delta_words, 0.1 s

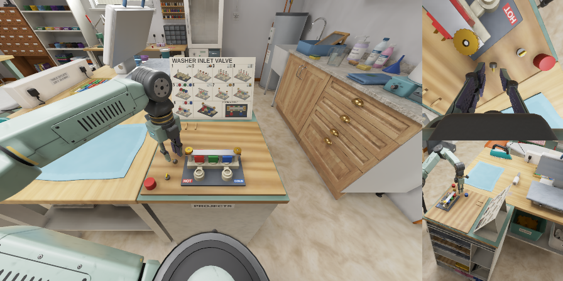R -138 375 335, 0 100 0, -63 0 -78, 30. Base. Head 0 43. Camera 435, 0 68 73, 100 0 0

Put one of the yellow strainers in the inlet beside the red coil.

R down 2 tipnear 1 tipright 1 B500500500 E500500
